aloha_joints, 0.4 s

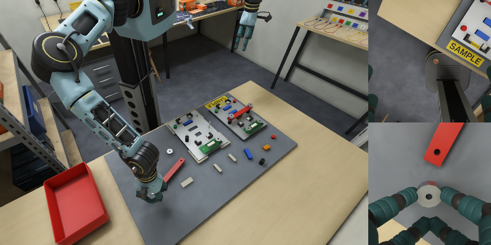R joints 64 83 -108 80 88 -45 -14, 346 -568 71, 2 -8 -100, 97 25 0, 18, tips 19 -18 130, 19 17 131, -19 5 130, -19 -5 130. L joints 96 52 -97 113 -87 87 -29, 436 181 315, 0 0 -100, 0 -100 0, 112, tips 19 66 131, 19 -66 131, -19 -66 131, -19 66 131. Torso joints 868. Base. Camera 550 -733 716, -29 60 -75, 91 42 -1
[1.675, 0.906, -1.688, 1.972, -1.525, 1.514, -0.509, 1.00, 0.019, 0.066, 0.131, 0.019, -0.066, 0.131, -0.019, -0.066, 0.131, -0.019, 0.066, 0.131, 1.115, 1.447, -1.885, 1.404, 1.538, -0.780, -0.240, 0.16, 0.019, -0.018, 0.130, 0.019, 0.017, 0.131, -0.019, 0.005, 0.130, -0.019, -0.005, 0.130, 0.868, 0.000, 0.000, 0.000]

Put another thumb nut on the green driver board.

[1.675, 0.905, -1.688, 1.971, -1.525, 1.513, -0.509, 1.00, 0.019, 0.066, 0.131, 0.019, -0.066, 0.131, -0.019, -0.066, 0.131, -0.019, 0.066, 0.131, 1.159, 1.307, -1.814, 1.656, 1.274, -0.964, 0.231, 0.03, 0.019, -0.004, 0.124, 0.019, -0.006, 0.120, -0.019, -0.017, 0.117, -0.019, 0.017, 0.117, 0.867, 0.000, 0.000, 0.000]
